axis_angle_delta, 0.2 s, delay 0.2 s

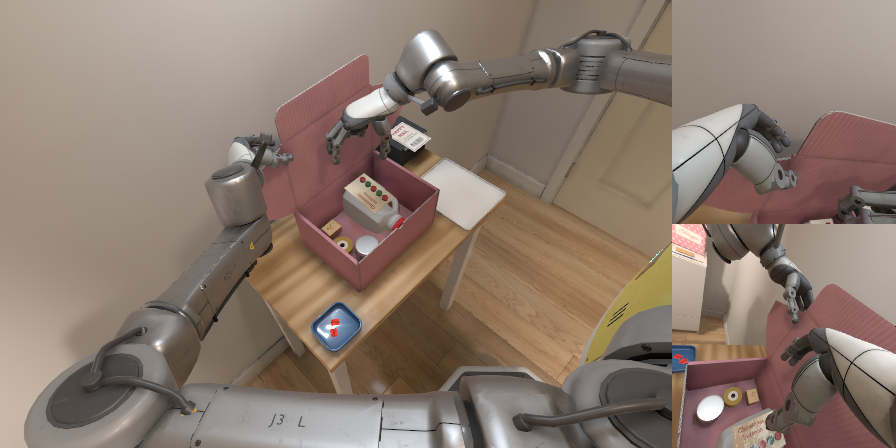R 637 -34 285, 1 15 -99, 65 75 12, 84, tips 10 1 134, 26 101 135, 7 102 135, -10 44 71. L 740 99 327, 12 -80 -59, -99 -16 0, 37, tips 14 -24 134, 24 -78 135, 6 -77 135, -11 -78 132. Base. Camera 201 370 860, 48 -35 -81, -68 -73 -9

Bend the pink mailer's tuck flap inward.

right position: -0.8 2.2 4.3; rotation: 0.21 0.05 -0.98 17.7; gripper: 8.4; thumb: 0.0 0.0 0.0; index: 0.0 0.0 0.0; middle: 0.0 0.1 0.0; ring: 0.0 0.0 0.0
left position: 0.1 0.0 0.0; rotation: -0.18 -0.50 0.84 0.1; gripper: 3.7; thumb: 0.0 0.0 0.0; index: 0.1 0.0 0.0; middle: 0.0 0.0 0.0
base: 0.0 0.0 0.0
